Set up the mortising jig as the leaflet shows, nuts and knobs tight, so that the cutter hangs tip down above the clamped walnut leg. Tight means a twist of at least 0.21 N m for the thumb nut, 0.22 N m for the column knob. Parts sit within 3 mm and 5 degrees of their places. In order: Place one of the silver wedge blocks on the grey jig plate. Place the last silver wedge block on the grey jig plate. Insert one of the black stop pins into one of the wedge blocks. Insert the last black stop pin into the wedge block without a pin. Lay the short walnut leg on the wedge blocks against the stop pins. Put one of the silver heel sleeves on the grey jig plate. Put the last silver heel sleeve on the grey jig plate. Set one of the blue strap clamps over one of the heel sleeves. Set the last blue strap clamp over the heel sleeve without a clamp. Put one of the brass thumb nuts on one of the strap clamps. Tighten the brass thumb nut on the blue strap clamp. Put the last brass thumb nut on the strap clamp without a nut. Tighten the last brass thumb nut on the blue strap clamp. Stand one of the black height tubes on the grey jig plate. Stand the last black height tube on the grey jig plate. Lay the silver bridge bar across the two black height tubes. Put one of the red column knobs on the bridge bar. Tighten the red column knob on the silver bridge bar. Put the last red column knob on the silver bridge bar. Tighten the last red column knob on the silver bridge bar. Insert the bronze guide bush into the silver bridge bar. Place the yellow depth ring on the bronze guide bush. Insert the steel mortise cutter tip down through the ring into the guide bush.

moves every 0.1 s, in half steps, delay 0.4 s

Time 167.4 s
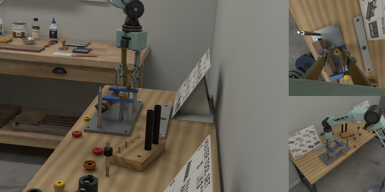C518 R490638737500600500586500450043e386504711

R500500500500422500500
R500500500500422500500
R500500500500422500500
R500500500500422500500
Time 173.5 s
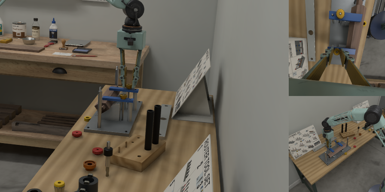C518 R490639737500600500403500525030e386505711

R500500500500552500500
R500500500500530500500
hold
hold
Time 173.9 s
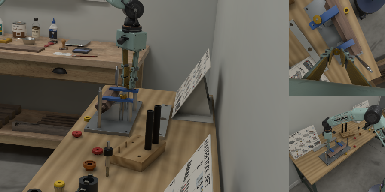C518 R490639737500600500435500576030e385504711

R500500500500500500515
R500500500500500500511
hold
hold
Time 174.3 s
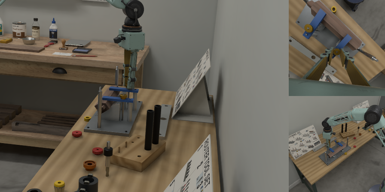C518 R490639737500600500457500590030e386504711

R500500500500498500500
R500498500500482500500
R500498500500462500500
R500498500500444500500
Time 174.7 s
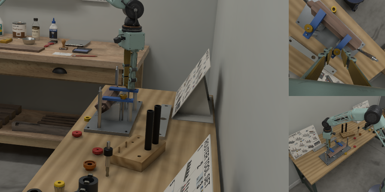C518 R490639737500600500457500590041e386504711

R500500500500428500500
R500500500500422500500
R500500500500422500500
R500500500500422500500
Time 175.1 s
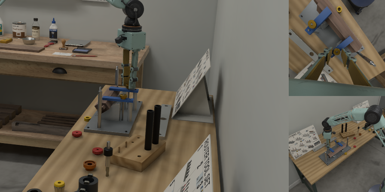C518 R490639737500600500439500580041e385504711

R500500500500422500500
R500500500500422500500
R500500500500422500500
R500500500500424500500
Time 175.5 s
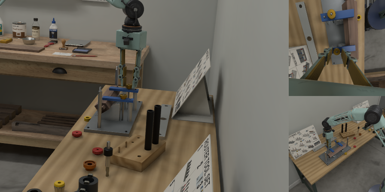C518 R490639737500600500405500531041e385504711

R500500500500424500500
R500500500500422500500
R502500501498422499500
R502500501498422499500
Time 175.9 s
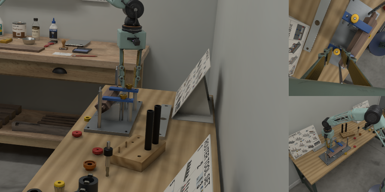C518 R490638737500600500404500472041e385504711

R499500502500422500500
R498500499500422500500
R500500500500422500500
R500500500500424500500
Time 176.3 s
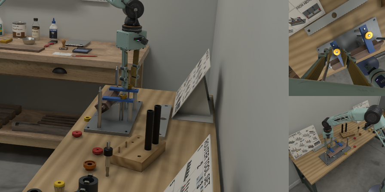C518 R490639738500600500437500422041e385504711

R500500500500424500500
R500500500500422500500
R500500500500422500500
R500500500500422500500
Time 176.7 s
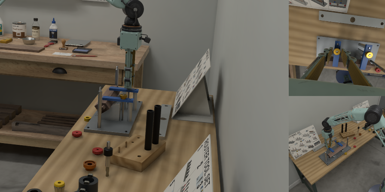C518 R490638738500600500493500400041e385504711

R500500500498422499500
R500500500498422499500
R500500500500422500500
R500500500500424500500
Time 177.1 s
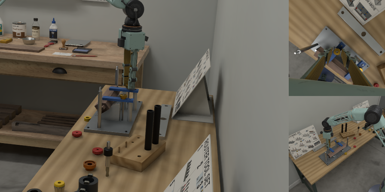C518 R490639738500600501551501414041e386504711

R500500500500424500500
R500500500500422500500
R501500498500422500500
R500500500500422500500
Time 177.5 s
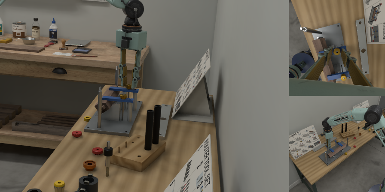C518 R490638737500600500591500459041e385504711

R500500500500422500500
R500500500498422499500
R500500500498422499500
R499500502500424500500
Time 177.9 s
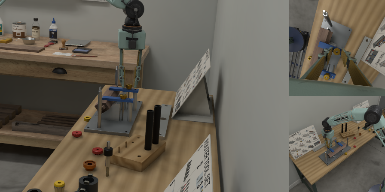C518 R490639737500600500598500518041e386504711

R500500500500424500500
R500500500500422500500
R500498500500422500500
R500500500500430500500
